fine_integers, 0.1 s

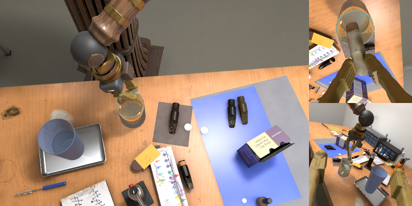R 382 -113 1258, 38 92 -11, 93 -37 5, 100. L 502 256 1090, -5 31 -95, -99 -16 0, 15. Camera 787 382 1774, -36 -8 -93, -19 98 -1
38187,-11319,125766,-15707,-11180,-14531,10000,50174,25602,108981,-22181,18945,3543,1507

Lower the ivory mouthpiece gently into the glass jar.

38181,-11330,125762,-15730,-11191,-14532,10000,50184,25624,108892,-22183,18949,3552,957
